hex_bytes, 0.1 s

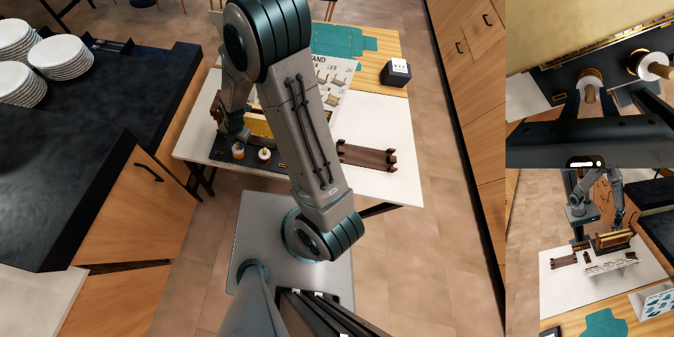R -66 690 419, 0 100 0, 88 -1 -47, 34. Base. Head 8 66. Camera 1600, 0 91 41, 100 0 0

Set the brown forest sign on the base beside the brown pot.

805808782800800800B19800800800800800
